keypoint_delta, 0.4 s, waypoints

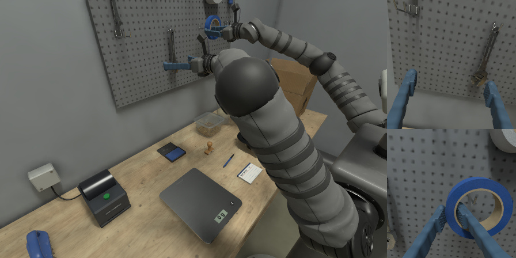R 80 98 1048, -73 6 68, 65 -26 72, 17. L -62 191 780, -72 14 68, 68 -2 73, 124. Camera 1612, 0 56 83, 100 0 0

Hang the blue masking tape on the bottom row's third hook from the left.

R464515534510498512489506489 L499500500
